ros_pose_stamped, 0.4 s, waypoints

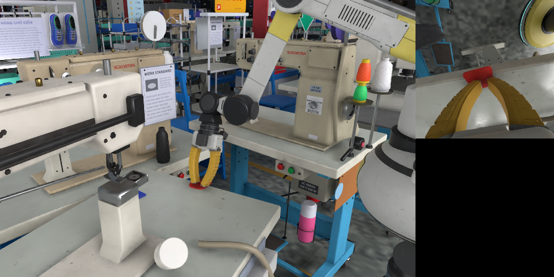R 581 201 800, -9 33 -94, -97 -26 0, 14. Camera -90 836 1308, 66 -66 -36, -71 -71 0
pose: {position: {x: 0.5812, y: 0.2007, z: 0.7996}, orientation: {x: -0.782, y: 0.598, z: 0.139, w: 0.107}}
gripper: {position: 0.0145}

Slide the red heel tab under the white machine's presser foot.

pose: {position: {x: 0.5831, y: 0.1948, z: 0.8080}, orientation: {x: -0.776, y: 0.593, z: 0.171, w: 0.131}}
gripper: {position: 0.0518}
